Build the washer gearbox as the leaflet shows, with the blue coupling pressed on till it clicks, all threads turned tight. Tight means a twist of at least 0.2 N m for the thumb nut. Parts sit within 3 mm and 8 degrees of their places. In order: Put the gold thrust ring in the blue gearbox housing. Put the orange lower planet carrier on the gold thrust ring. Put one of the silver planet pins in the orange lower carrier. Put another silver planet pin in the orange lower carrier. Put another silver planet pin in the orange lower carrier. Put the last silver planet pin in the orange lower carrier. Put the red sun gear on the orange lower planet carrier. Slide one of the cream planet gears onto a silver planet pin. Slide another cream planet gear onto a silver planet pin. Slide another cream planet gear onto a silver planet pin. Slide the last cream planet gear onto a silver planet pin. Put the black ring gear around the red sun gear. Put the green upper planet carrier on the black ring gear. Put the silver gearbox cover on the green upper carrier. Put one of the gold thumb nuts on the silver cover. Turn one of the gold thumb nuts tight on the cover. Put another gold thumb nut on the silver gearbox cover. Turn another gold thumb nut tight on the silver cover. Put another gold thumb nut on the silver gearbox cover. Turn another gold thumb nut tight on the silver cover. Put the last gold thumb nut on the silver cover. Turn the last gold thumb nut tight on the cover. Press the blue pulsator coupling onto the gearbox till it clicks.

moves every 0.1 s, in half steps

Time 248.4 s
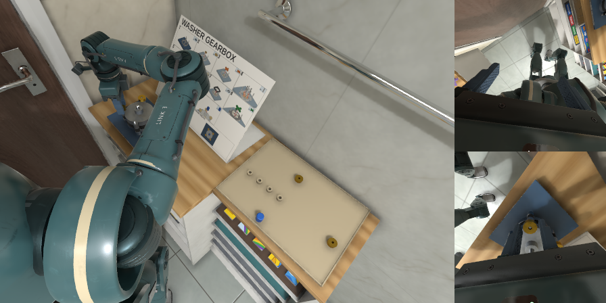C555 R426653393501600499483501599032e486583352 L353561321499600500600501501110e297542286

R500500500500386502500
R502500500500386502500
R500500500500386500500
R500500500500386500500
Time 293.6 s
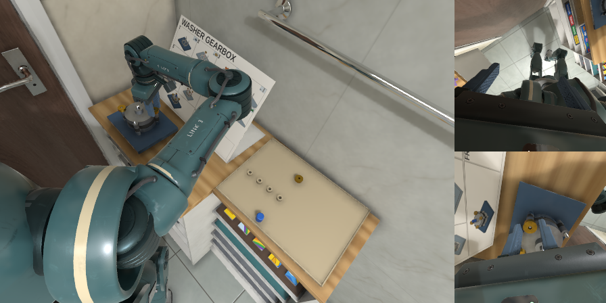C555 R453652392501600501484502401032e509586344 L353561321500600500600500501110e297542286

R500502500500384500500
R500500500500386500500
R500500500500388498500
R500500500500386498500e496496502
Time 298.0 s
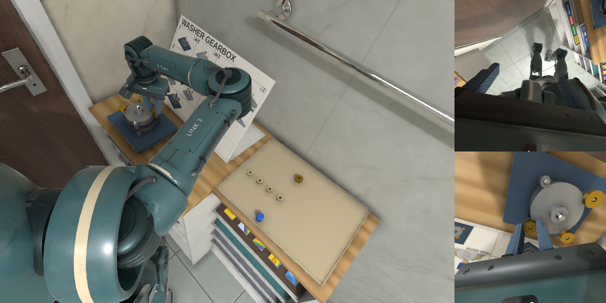C555 R453653392501600502403500525023e509585344 L353561321499600500600501501110e297542286

R500502500500502500510
R500502500500502500507
hold
hold
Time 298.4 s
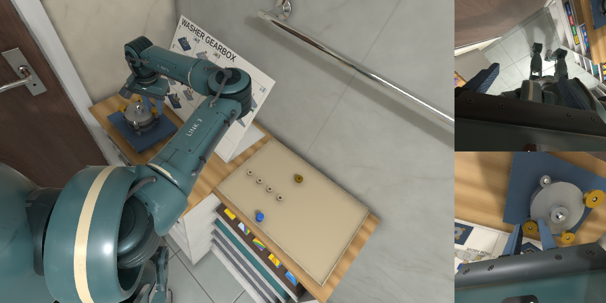C555 R453653392501600501403500526030e509585344 L353561321499600500600501501110e297542286

R500494500
R500484500
R500466500
R502444498
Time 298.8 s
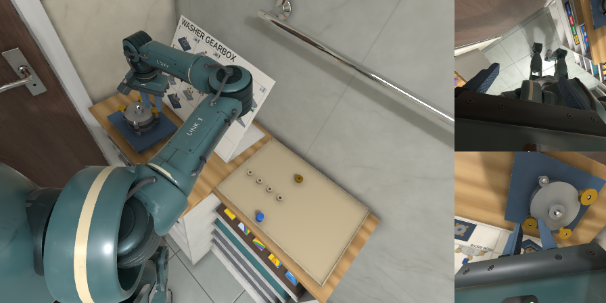C555 R453648392501600502403500526030e509584343 L353561321499600500600501501110e297542286

R520442482500492500507
R546458455500478500500
R568480435500468500500
R579496427500464500500
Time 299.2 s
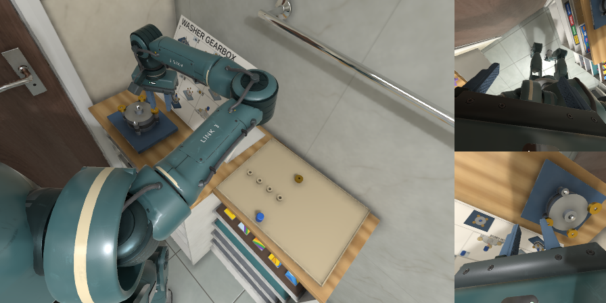C555 R463640382500600502400500510037e519580336 L353561321500600500600500501110e297542286

R582506423498462500500
R582510423498462500500
R582512423498462500500
R582514423498462498500
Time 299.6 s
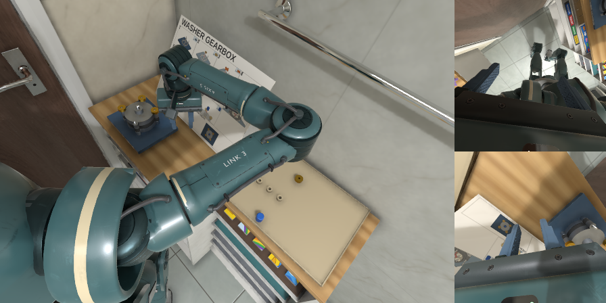C555 R481642366499600502402500481037e536583318 L353561321500600500600500501110e297542286

R582518423498462498500
R583520427500462500500
R588520433500462500500
R590518440498462498500
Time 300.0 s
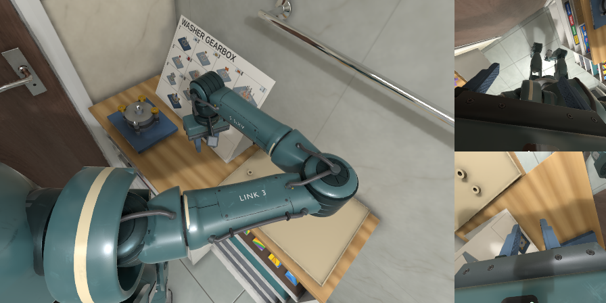C555 R499646351500600501411500455037e547588295 L353561321500600500600500501110e297542286

R595518450498462498500
R598518460500460500500
R603516469500460500500
R606516477498460500500
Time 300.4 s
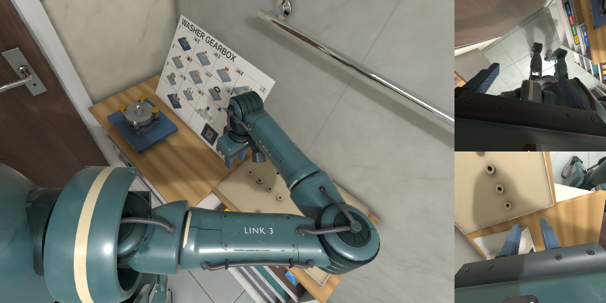C555 R520649343499600501427500432037e549591275 L353561321500600500600500501110e297542286

R609516485498460498500e495510448
R610514491500460498500e496510464
R610512497502462500500e498504476
R611514501500462500500e499500490
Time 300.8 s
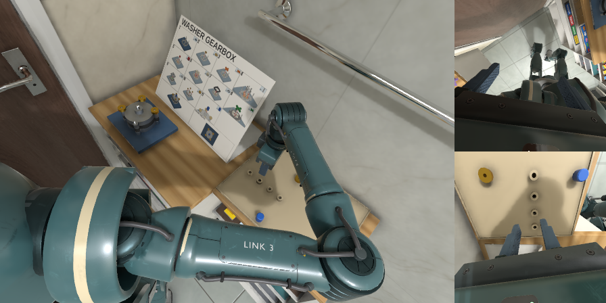C555 R544653341499600500449500414037e548592266 L353561321500600500600500501110e297542286

R611514501500462498500e500500504
R611514503500460498500e501500512
R599520502502466498500
R579530502502472498500
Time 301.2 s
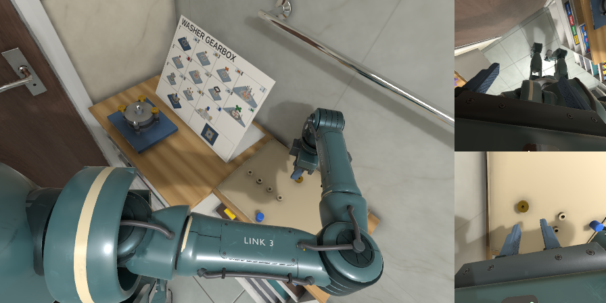C555 R566657341500600500472500404037e549592268 L353561321500600500600500501110e297542286

R551534503500482498500
R524530502500490498500
R508520501
hold
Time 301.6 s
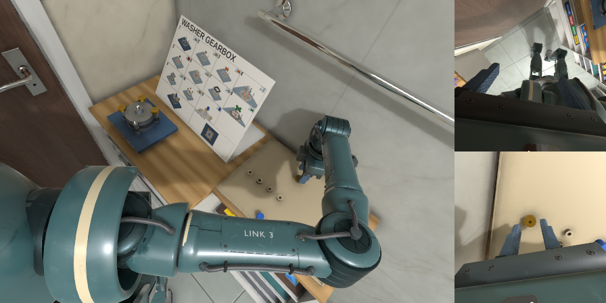C555 R571662341500600500479500402037e549591271 L353561321500600500600500501110e297542286

hold
hold
R498508502500498500500
R498518502500496500500
R498526502
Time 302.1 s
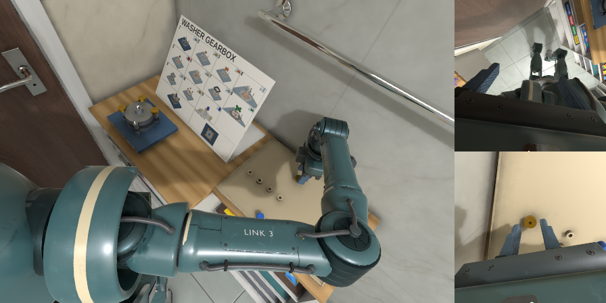C555 R571664341500600500480500402037e549591272 L353561321499600500600501501110e297542286

R500528502500498500500
R500522500500498500500
R500514500
hold
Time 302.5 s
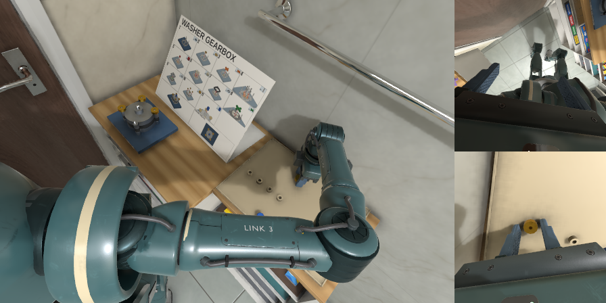C555 R571669341500600500482500402037e549591273 L353561321499600500600501501110e297542286

hold
R500500500
R500500500500500500476
hold
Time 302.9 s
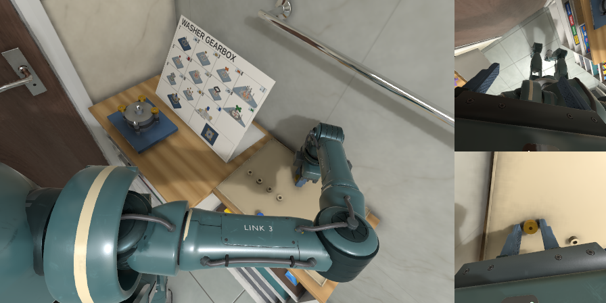C555 R571669342500600500482500402030e549591273 L353561321499600500600501501110e297542286

hold
hold
hold
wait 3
R500490500
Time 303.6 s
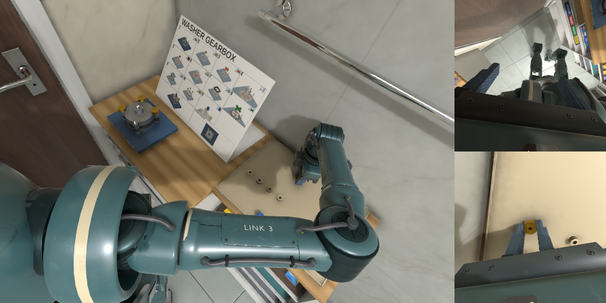C555 R571669341500600500482500402023e549591273 L353561321499600500600501501110e297542286

R500478500
R500458500
R496442500
R482436500500494500500
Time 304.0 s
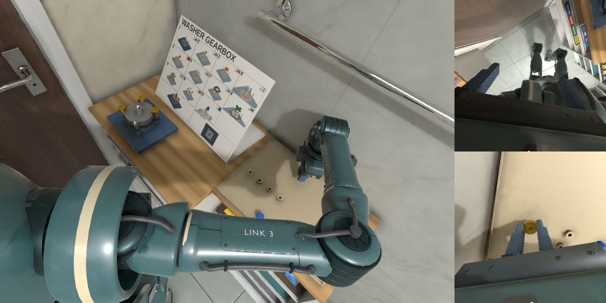C555 R570661342500600500481500402023e549591271 L353561321499600500600501501110e297542286

R464440498500488500500
R432456499498478500500e496508482
R407474500498470500500
R394484503500464500500
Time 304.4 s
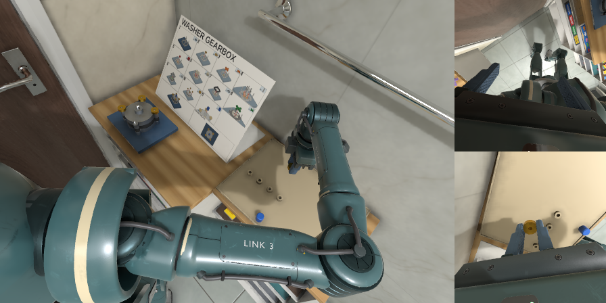C555 R557651342501600500496500400023e548592267 L353561321499600500600501501110e297542286

R390488503500464502500
R388488508500464502500
R389488514498462500500
R391488519498462500500
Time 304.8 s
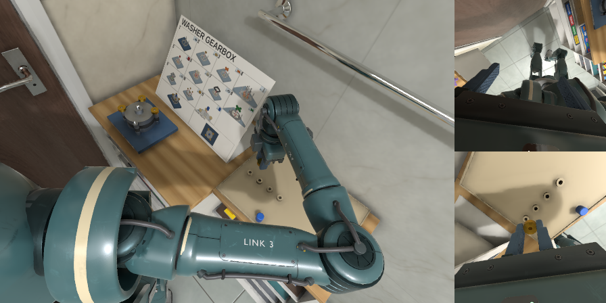C555 R534648343501600500523500403023e549591270 L353561321499600500600501501110e297542286

R390486525500464502500
R390486529500464502500
R395488533500464500500
R395488537500464500500e489480592 Le500498500
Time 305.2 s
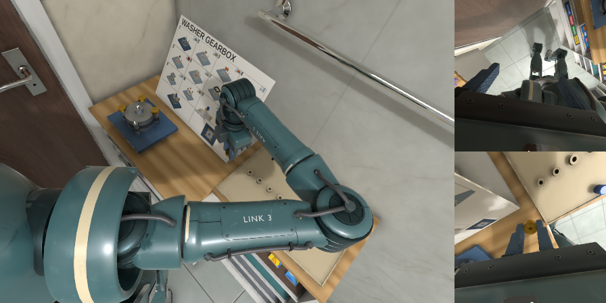C555 R511645349501600500548500413023e549589284 L353561321499600500600501501110e297542286

R396486541500464502500
R398484543500464502500
R398488543498464502500
R398488545500464500500
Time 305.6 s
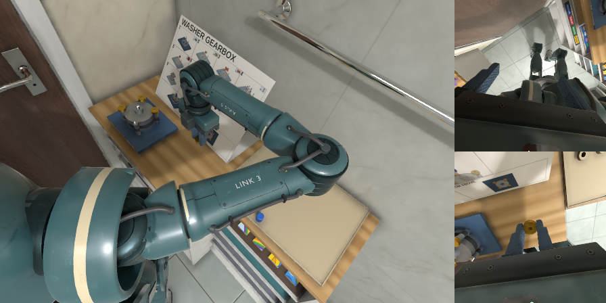C555 R489643358500600500570500429023e543585306 L353561321499600500600501501110e297542286

R396488545500464500500
R396488543500464502500e439480593
R398490543500464502500
R398492545502464500500
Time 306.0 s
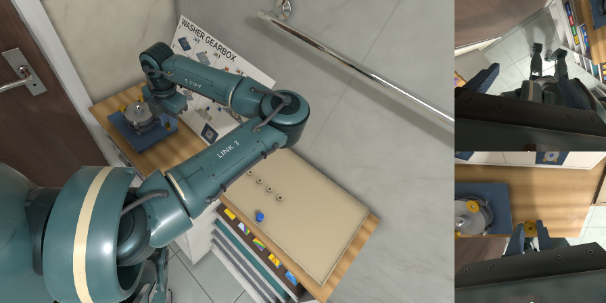C555 R467640367500600499587499450023e530581327 L353561321499600500600501501110e297541286

R398496545500464500500
R398496543500464502500
R404502540500466502500
R427520532502474502500
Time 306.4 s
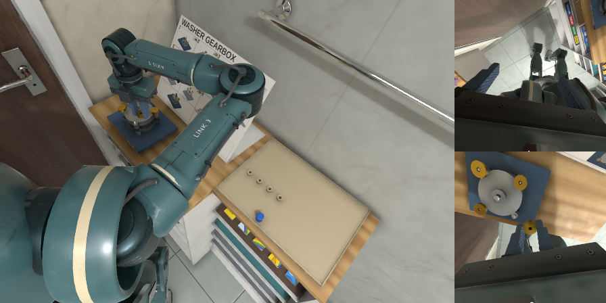C555 R445640376500600499597499474023e512581342 L353561321499600500600501501110e297541286

R454536521502484500500e458510524
R479538510500492500500
R494526503
R500514500
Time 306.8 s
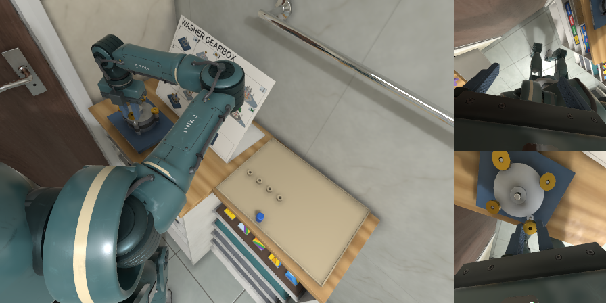C555 R439647379500600499598500482023e505583345 L353561321499600500600501501110e297542286

hold
hold
hold
R500500500502500500500
R500502502
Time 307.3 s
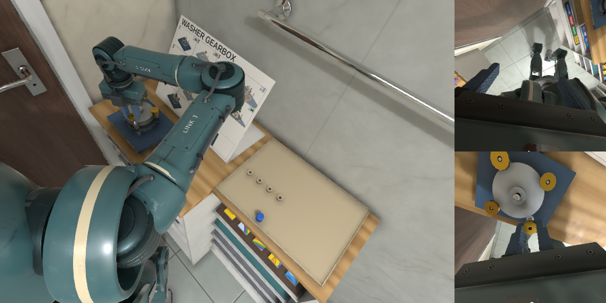C555 R439647379500600500598500482023e505583345 L353561321499600500600501501110e297542286

R500506502
R500512500
R500512500
R500510500
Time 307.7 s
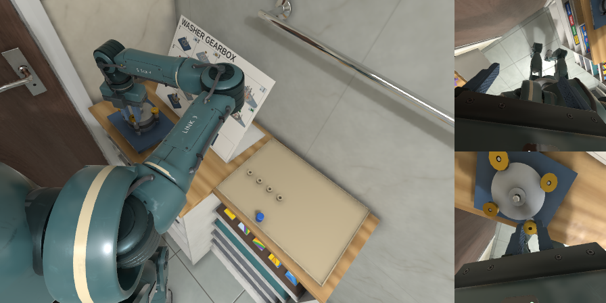C555 R439649379500600500598500482023e505584345 L353561321499600500600501501110e297542286

R500508500
R500508500
R500506500
hold
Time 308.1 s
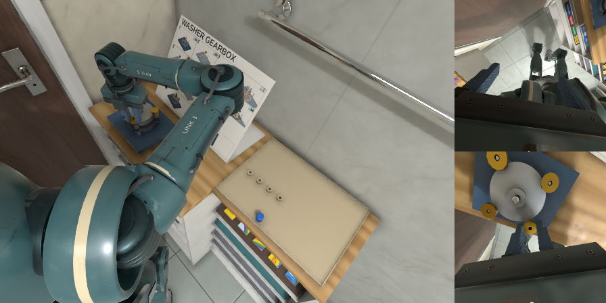C555 R439651379500600500598500482023e505585346 L353561321499600500600501501110e297542286

hold
hold
R500502500
R500506500
R500508500
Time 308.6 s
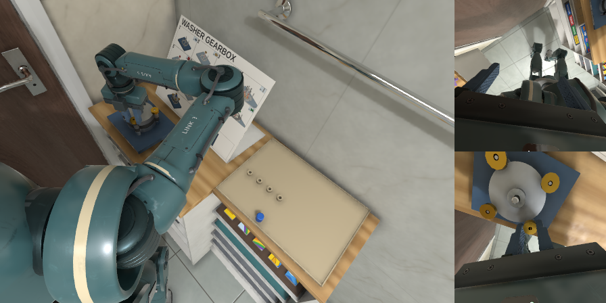C555 R439652379500600500598500482023e505585346 L353561321499600500600501501110e297542286

R500506500
hold
R500502500502508500500
R500502500502544500500
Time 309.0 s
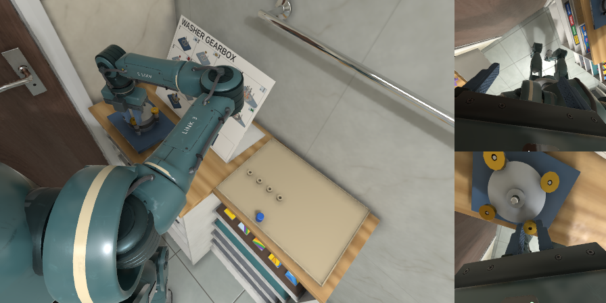C555 R439652379500600501597500476023e505586346 L353561321499600500600501501110e297542286

R500502500500582502500
R500502500500600502500
R500502500500604502500
R500502500500606502500e500496500
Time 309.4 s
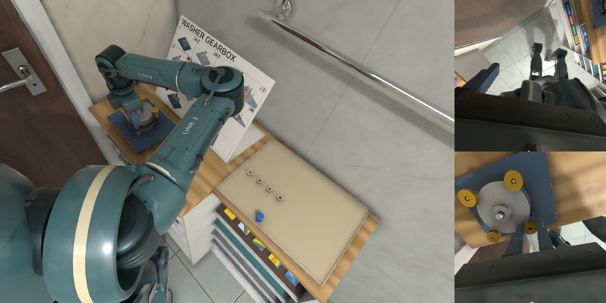C555 R439652379500600501557501418023e505586346 L353561321499600500600501501110e297542286

R500502500500606502500
R500502500500608502500
R502502500500608502500
R502502500500608502500
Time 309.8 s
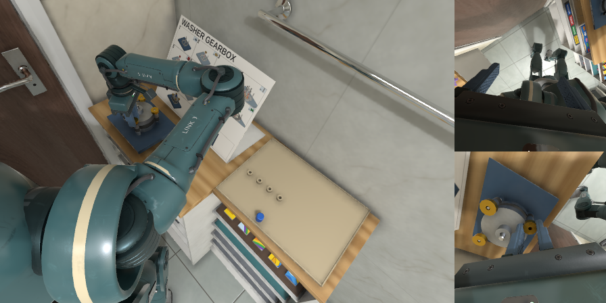C555 R439652379500600501482501402023e505586346 L353561321500600500600500501110e297541286

R502502500500606500500e498492500
R502502500500604500500
R502502500500606500500
R502502500500606500500
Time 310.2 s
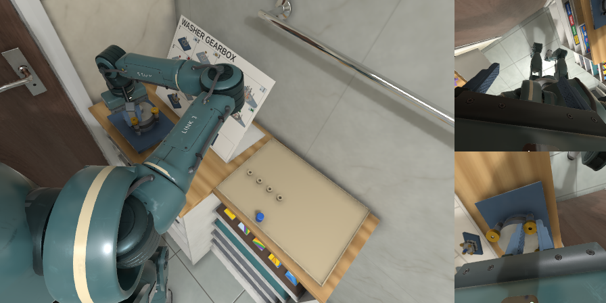C555 R439652379500600501418501442023e505585345 L353561321500600500600500501110e297542286

R502502500500606500500
R500502500500606502500
R500502500500606502500
R502502500500606502500
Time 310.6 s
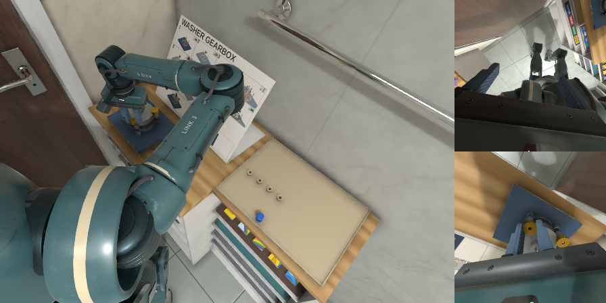C555 R439652379500600501401500516023e505585346 L353561321499600500600501501110e297542286

R502502500500606502500e500496500
R502502500500608502500
R500502500500606502500
R500502500500606502500
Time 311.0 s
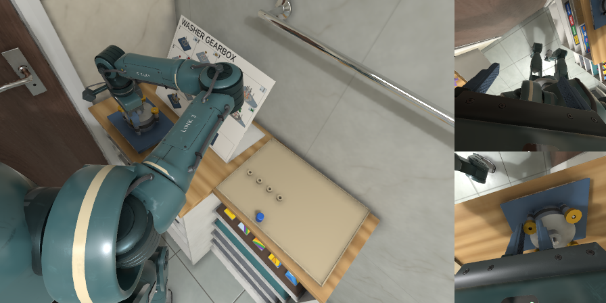C555 R439652379501600501441499580023e505584346 L353561321500600500600500501110e297541286

R500500500500606502500
R500500500500608502500e498494500
R500500500500598502500
R500500500500564502500
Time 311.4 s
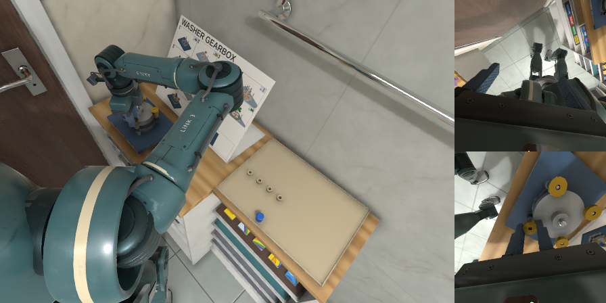C555 R439652379501600501509499600023e504583346 L353561321499600500600501501110e297542286

R500500500500524502500
hold
hold
R500500500500500502510
R500500500500500502509
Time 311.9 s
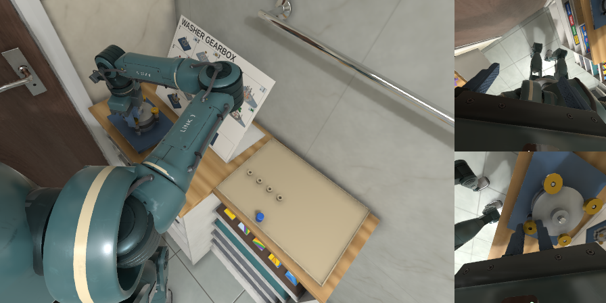C555 R439652379501600501514499599024e505583346 L353561321499600500600501501110e297542286

hold
hold
R500500500500492500500
R500500500500454498500
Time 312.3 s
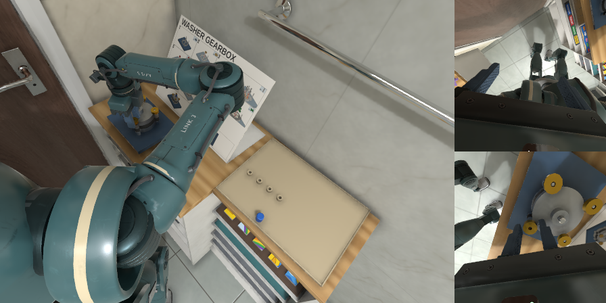C555 R439652379500600501512499599032e505584346 L353561321499600500600501501110e297542286

R500500500502412498500
R500502500502390500500
R500500500500386500500e500498500
R500500500500386500500
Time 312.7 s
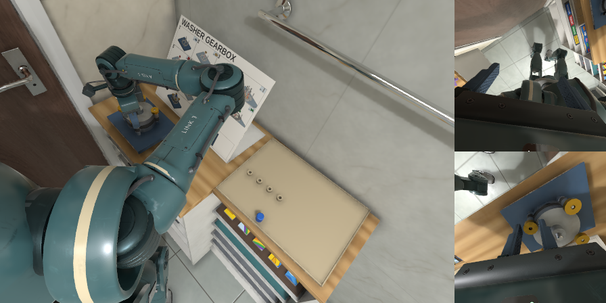C555 R439653379500600501452499588032e505584346 L353561321500600500600500501110e297542286

R500498502500386498500
R500500500500386498500
R498500500500386500500
R500500500500384500500
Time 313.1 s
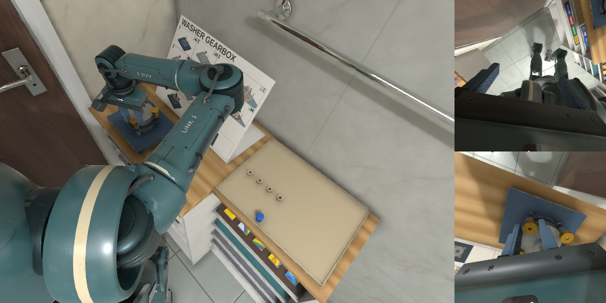C555 R439652379500600501401500513032e505585346 L353561321500600500600500501110e297542286

R502500500500384500500e500500500
R500500500500386500500
R500500500502386500500
R500500500502386500500
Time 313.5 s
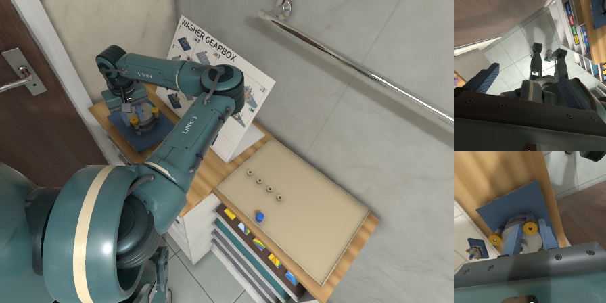C555 R439652379500600501418500443032e505585345 L353561321500600500600500501110e297542286

R500502500500386498500e500500500
R500500500500386498500
R500500500500386500500
R500500500500386500500
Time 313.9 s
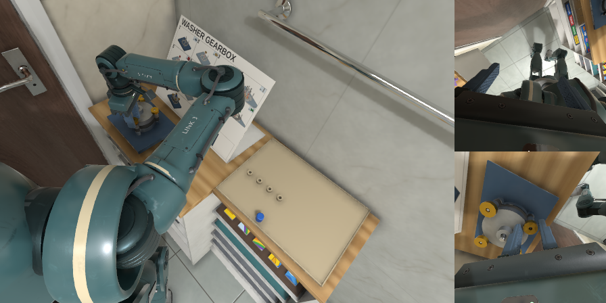C555 R439653379500600501498501400032e506586345 L353561321499600500600501501110e297541286

R500500500500386498500e500500500
R500500500500386498500
R500500500500384500500
R500500500500386500500
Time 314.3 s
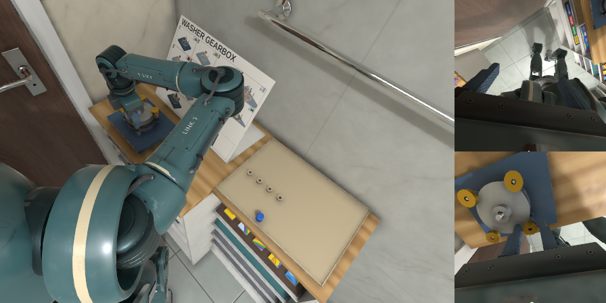C555 R439653379500600501572501431032e505586345 L353561321500600500600500501110e297541286

R500500500500386500500e498494500
R500500500500386500500
R500500500500386498500
R500500500502386498500
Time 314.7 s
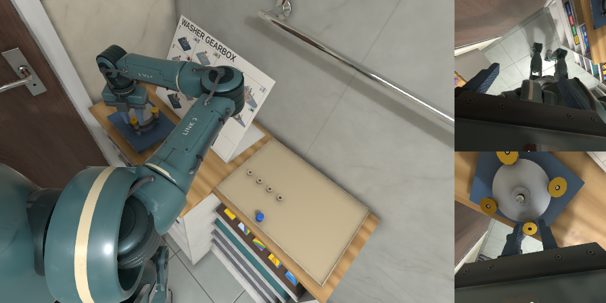C555 R439653379500600500600500507032e505586345 L353561321499600500600501501110e297542286

R500500500500392500500
R500500500500432500500
R500500500500474500500
hold
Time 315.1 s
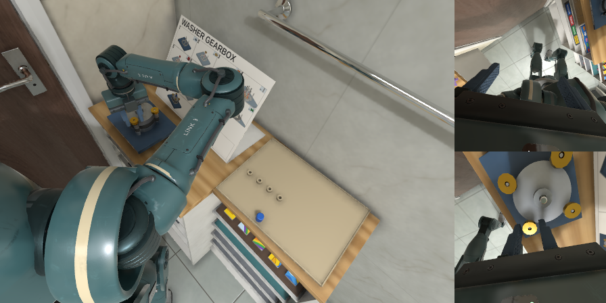C555 R439653379500600501583500556032e505587345 L353561321499600500600501501110e297542286

R500500500500500500481
hold
hold
hold
